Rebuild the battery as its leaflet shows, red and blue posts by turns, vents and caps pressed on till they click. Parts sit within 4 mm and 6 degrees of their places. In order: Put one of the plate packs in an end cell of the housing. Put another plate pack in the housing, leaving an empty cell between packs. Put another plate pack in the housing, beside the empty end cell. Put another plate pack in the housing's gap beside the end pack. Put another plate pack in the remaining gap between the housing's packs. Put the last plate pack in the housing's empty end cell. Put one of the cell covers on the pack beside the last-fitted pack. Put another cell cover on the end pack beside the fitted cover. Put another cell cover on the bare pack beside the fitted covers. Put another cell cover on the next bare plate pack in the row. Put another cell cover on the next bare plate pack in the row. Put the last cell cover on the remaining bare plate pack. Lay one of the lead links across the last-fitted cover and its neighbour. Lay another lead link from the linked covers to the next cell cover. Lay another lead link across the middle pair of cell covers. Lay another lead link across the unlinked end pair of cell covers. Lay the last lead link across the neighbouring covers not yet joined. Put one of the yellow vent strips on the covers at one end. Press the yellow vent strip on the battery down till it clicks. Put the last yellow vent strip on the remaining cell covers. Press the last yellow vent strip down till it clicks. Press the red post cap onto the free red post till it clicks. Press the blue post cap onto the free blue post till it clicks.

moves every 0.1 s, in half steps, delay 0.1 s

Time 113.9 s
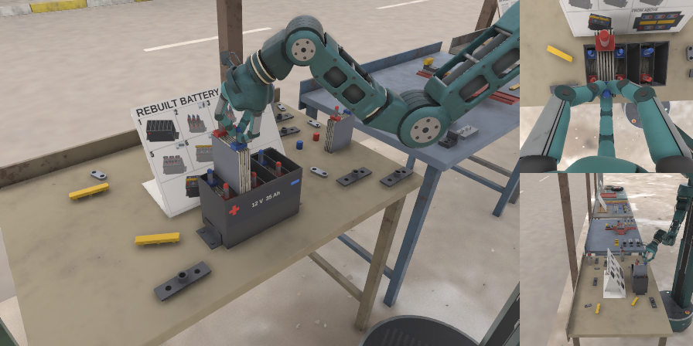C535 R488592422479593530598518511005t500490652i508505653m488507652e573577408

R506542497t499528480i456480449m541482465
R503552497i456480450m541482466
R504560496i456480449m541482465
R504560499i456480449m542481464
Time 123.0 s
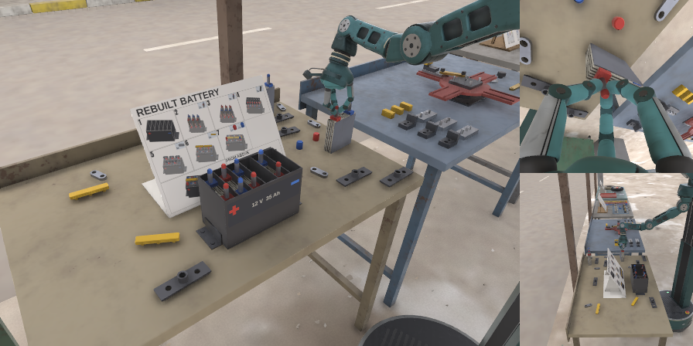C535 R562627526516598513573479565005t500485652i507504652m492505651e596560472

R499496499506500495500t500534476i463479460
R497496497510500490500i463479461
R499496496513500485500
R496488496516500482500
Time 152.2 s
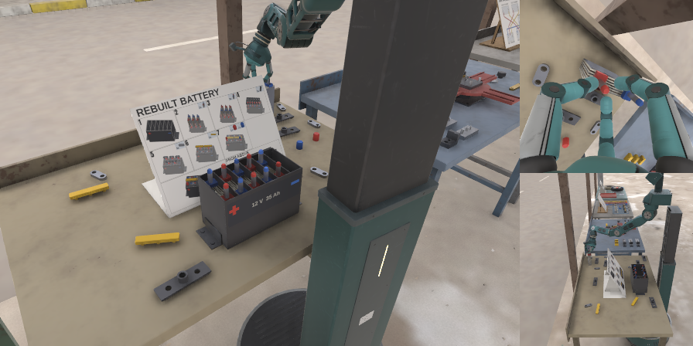C535 R495626586494594535571480567026t500478652i519511652m481511652e523563513

hold
R500500500
hold
Rt500502500i498499500m502499500
Rt500504500i496498500m504498500
hold
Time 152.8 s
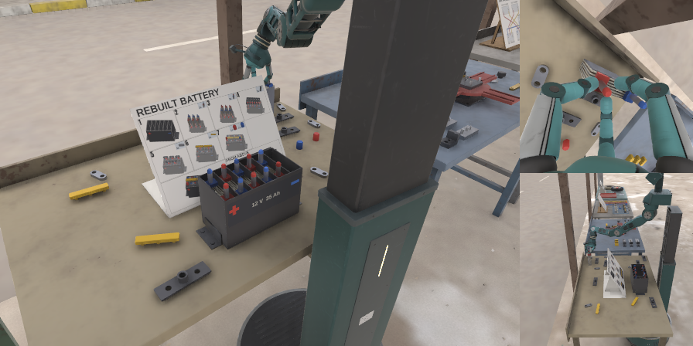C535 R495627586494594535571480567026t500479652i519511652m481511652e523563513

Rt500504500i496498500m504497500
Rt500504500i496498500m504497500
Rt500504500i496498500m504497500
Rt500499500i496498500m505497500
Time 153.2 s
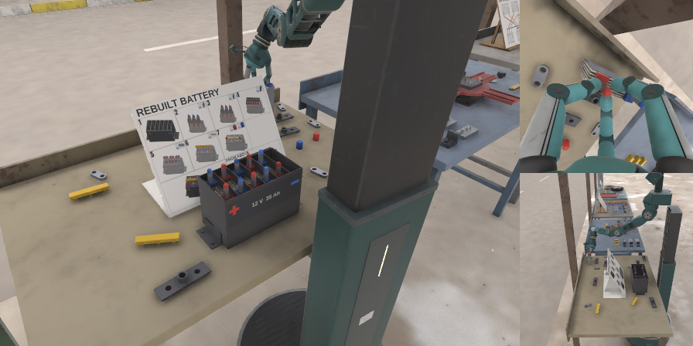C535 R495627586494594535571480567016t500484652i514508652m486508653e523563513

Rt500499500i496498500m505497500
Ri496498500m505497500
Rt500501500i499500500m502499499
Rt500514493i484490489m517490488
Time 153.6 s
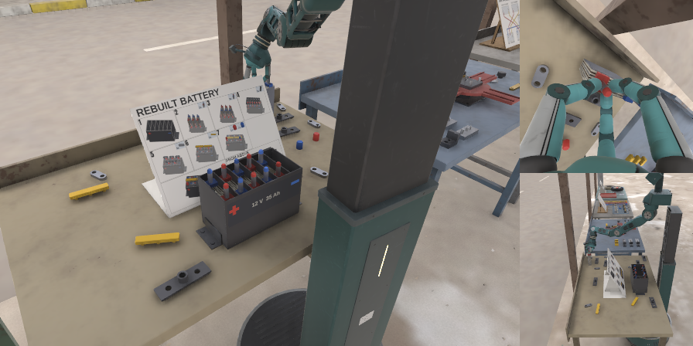C535 R495627586494594535571480567011t500483652i511506653m490506653e523563513

Rt500527484i469482474m531482473
Rt500534476i461478460m539478459
R498498499505500498500t500531479i464479465m536479464
R497496497509502493500t500525484i470483474m530483474
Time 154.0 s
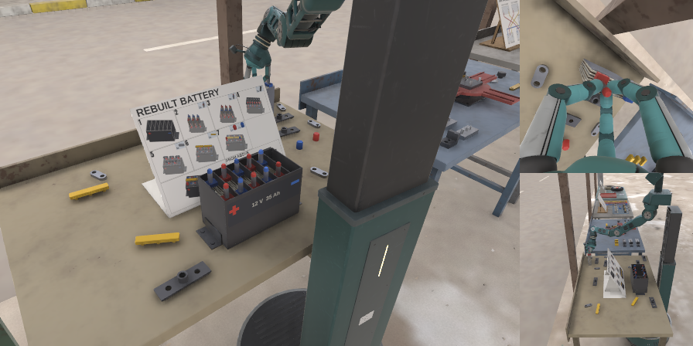C535 R496627586494594535571480567005t500486651i509505651m493504651e523563513

R497496497516502487500t500523486i473484477m527484477
R497490497519502483500t500525485i470483474m529483474
R497456497513504488500t500524485i471483475m529483475
R495422496508504495500t500526484i468482471m531482472
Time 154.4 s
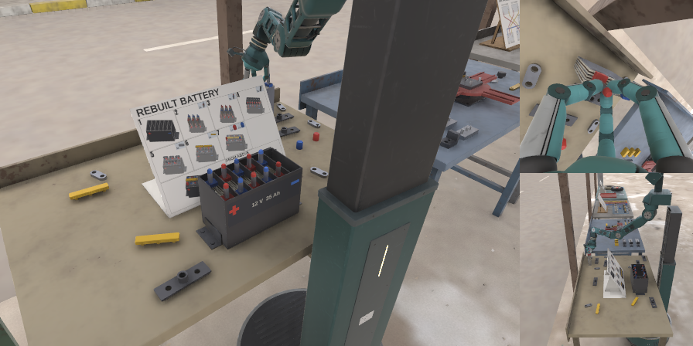C535 R495627586502590543570468564006t500486651i509505652m492504652e521569508

R485414484505516498500t500529481i465480466m535480466
R474424461503532499500t500531479i462478459m538478460
R465440451503544499500
R457458448503546499500
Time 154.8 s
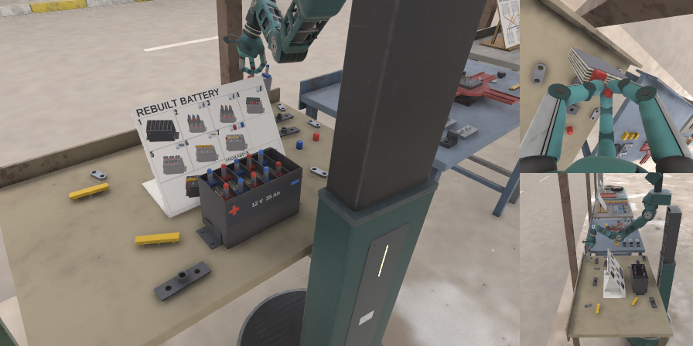C535 R493613582510589544577465554005t500487650i509505652m492505652e518571504

R452472450503548499500
R451472454503548499500
R450476456503548499500
R448478455501546498500
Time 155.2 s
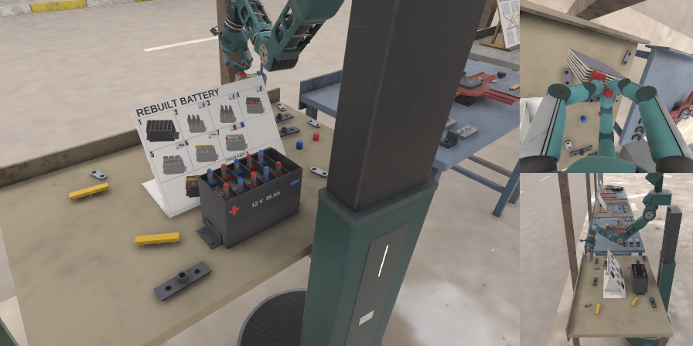C535 R483607572525589538590465524005t500487650i509505652m492505652e511574499

R448476455501546498500
R448476455503546499500
R451478459503544499500
R454480462503540497500
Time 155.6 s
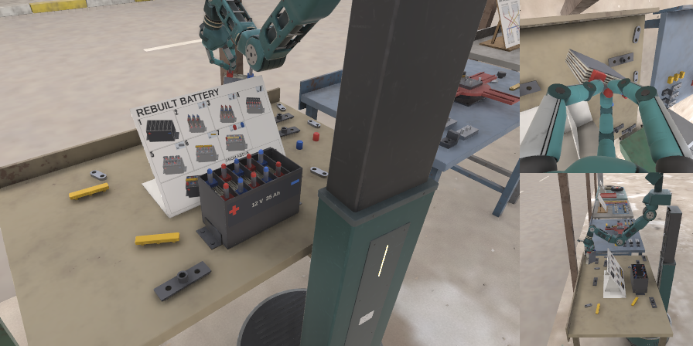C535 R472604563537589527593464491005t500487650i509505652m492505652e502572495

R463482467501534496500
R469484474501528498500
R479484482501520498500
R487488484501512498500
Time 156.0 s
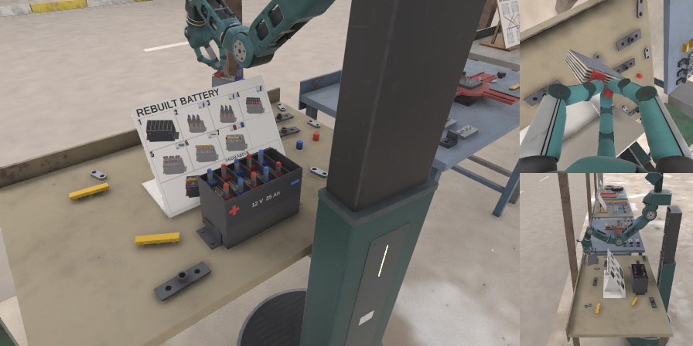C535 R464602556543589517587464467005t500487650i509505652m492505652e495569494

R493490491501506498500t500530480i461479459m538479460
hold
hold
hold
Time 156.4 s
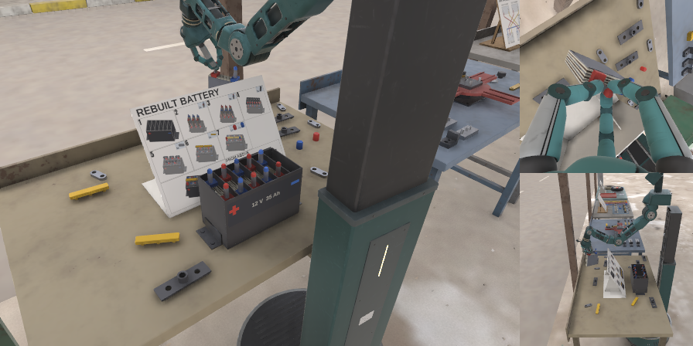C535 R462601554544589514585464462006t500487650i509505652m492505652e493568494

hold
R501492496
R504490495i461479458m539479460
R505490493i461479458m539479460
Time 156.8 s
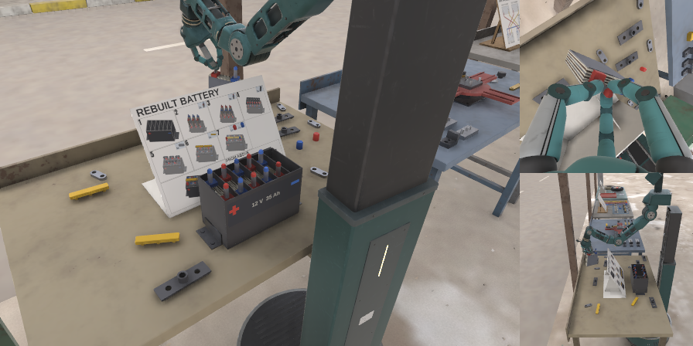C535 R462601554544589514585464462006t500487650i509505652m492505652e493568494

Ri461479458m539479460
Ri461479458m539479460
Ri461479458m539479460
Ri461479458m539479460
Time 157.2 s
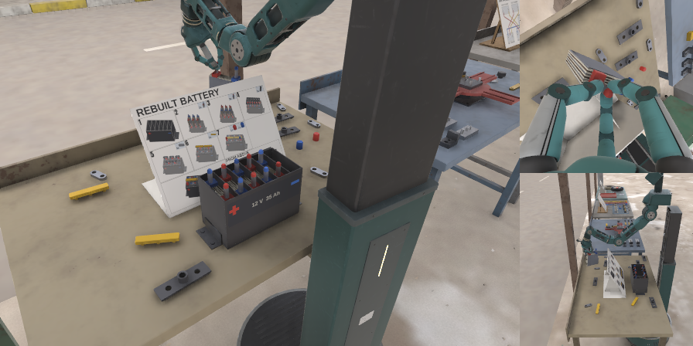C535 R463601554544589514585464462005t500487650i509505652m492505652e493569493

Ri461479458m539479460 B497500495
Ri461479458m539479460 B492500485
Ri461479458m539479460 B486500472
R506488496t500529481i461479458m539479460 B479501460
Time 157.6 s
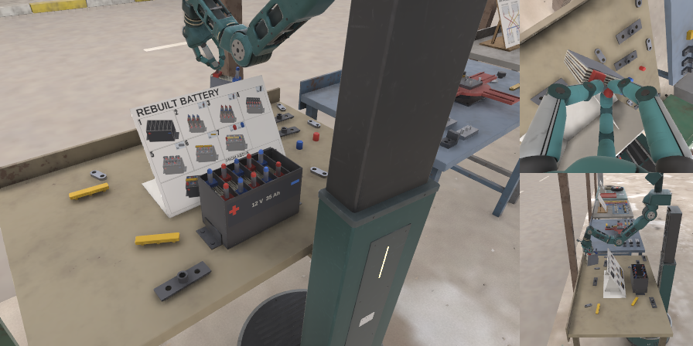C535 R465601554544589513584464460006t500487650i509505652m492505652e495569493

R508488496501502498500i461479458m539480460 B473501449
Ri461479458m539480460 B469502441
R504490493i461479457m539480460 B466502435
R501492496i461479457m539480460 B462502429
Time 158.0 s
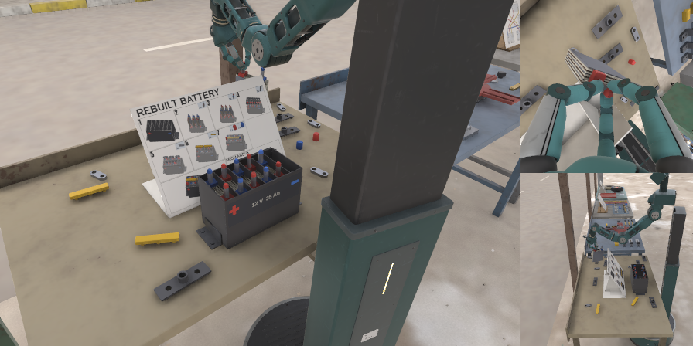C535 R489601555546589506577464448006t500487650i509505652m492505652e510568490

Ri460479457m539480460 B460503425
Ri460479457m539480460 B459503421
Ri460479457m539480459 B459503422
Ri460479457m539480459 B460503425
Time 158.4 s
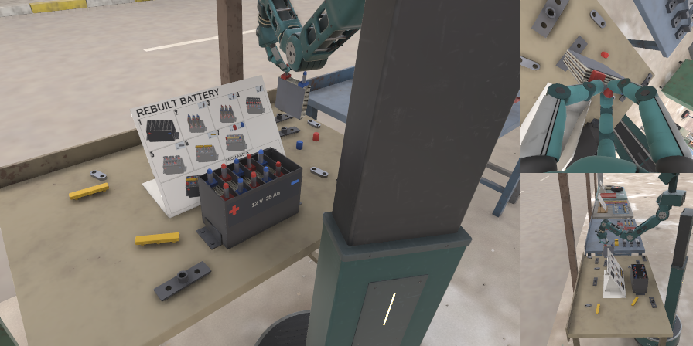C535 R526601549546589496564464432006t500487650i509505652m492505652e531568481

Ri461479457m539480459 B461503427
Ri460479457m539480459 B464503433
Ri460479456m539480459 B468502441
R496492499i460480457m539480460 B473502451
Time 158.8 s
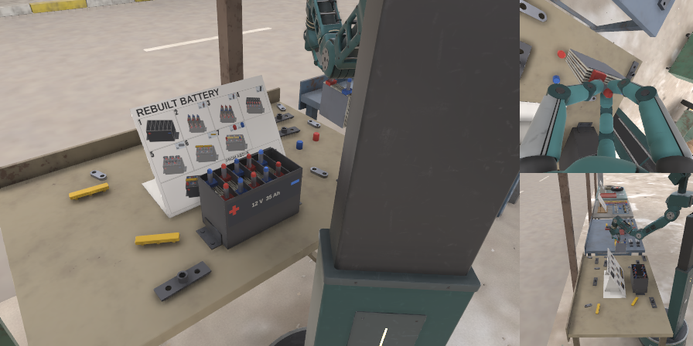C535 R560601535544589486547464420005t500487650i509505652m492505652e550568468

Ri460480457m539480460 B478501460
Ri460480456m539480459 B484501470
R496494501i460480456m539480459 B491501482
R494494502i460480456m539480459 B496501493
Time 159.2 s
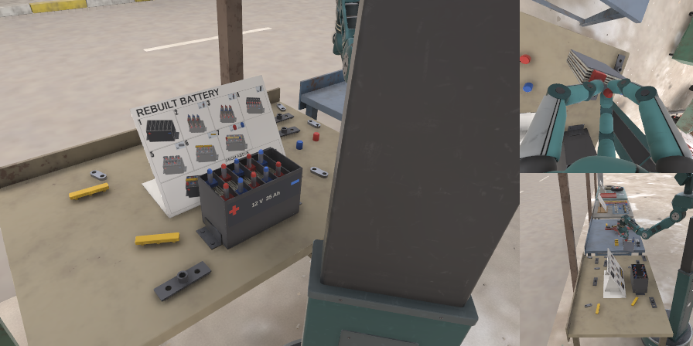C535 R578600523542589481537464414005t500487650i509505652m492505652e559568458

Ri460480456m539480459 B492501505
Ri460480456m539480459 B480500517
Ri460480456m539480459 B465500531
R491484484499498498500i460480456m539480459 B454499543
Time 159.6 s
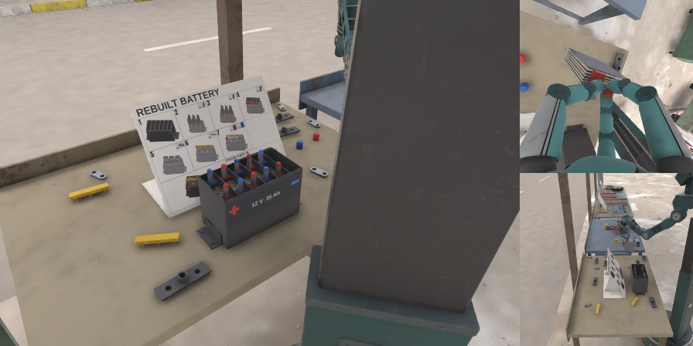C535 R576602521542589480537464415005t500487650i509505652m492505652e558568454

Rt500529482i460480457m540480459 B445498551
Ri460480456m540480459 B440497556
Ri460480456m540480459 B438497556
Ri460480456m540480459 B440497554
